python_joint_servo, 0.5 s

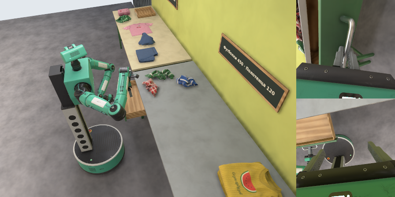R joints 103 55 -80 127 104 -100 74, 446 -223 1139, 8 0 -100, 0 -100 0, 110. L joints 46 33 -131 123 -32 -103 32, 325 150 717, 85 0 -52, -52 -1 -85, 12. Torso joints 650. Base. Camera 345 -1603 2297, 13 73 -68, 97 -23 -6
right.servo_j([1.795, 0.954, -1.401, 2.212, 1.810, -1.749, 1.284])
right.gripper.move(0.110)
left.servo_j([0.798, 0.580, -2.281, 2.147, -0.564, -1.797, 0.557])
left.gripper.move(0.012)
torso.move(0.650)
base.move(0.000, 0.000, 0.000)

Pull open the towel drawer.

right.servo_j([1.796, 0.954, -1.401, 2.212, 1.810, -1.750, 1.284])
left.servo_j([0.771, 0.579, -2.288, 2.155, -0.584, -1.825, 0.555])
left.gripper.move(0.000)
